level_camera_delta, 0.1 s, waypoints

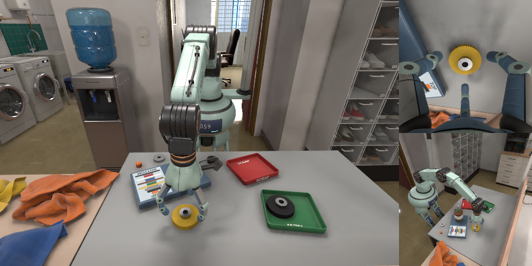R -38 430 398, 0 100 -1, -21 -1 -98, 90, tips 0 -55 146, 46 25 147, -46 25 146. Base. Camera 480, 0 46 89, 100 0 0

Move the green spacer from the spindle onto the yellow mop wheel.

R519431529500500500501t500501500i501501500m500501500 B500500500
